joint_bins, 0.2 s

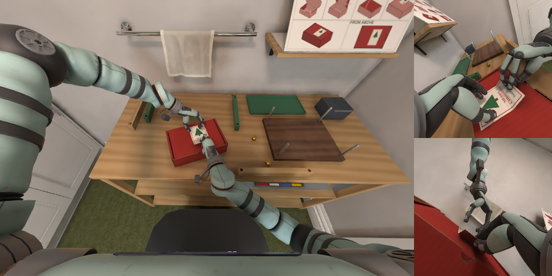R joints 11 13 -50 110 -47 -49 88, 442 21 94, 74 28 -62, 62 10 78, 0, tips 13 32 104, 18 40 105, 4 42 105. L joints 108 38 -133 83 9 35 88, 498 56 112, -23 -13 -96, -36 93 -4, 34, tips 12 -16 105, 18 -63 105, 3 -63 106. Torso joints 287. Base. Head 0 50. Camera 111 0 585, 58 0 -82, 0 -100 0

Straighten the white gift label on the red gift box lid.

128 128 128 129 129 127 127 0 128 128 128 128 128 128 128 128 128 121 121 132 127 132 116 130 109 128 128 128 128 128 128 128 128 128 127 128 128 128 128 128
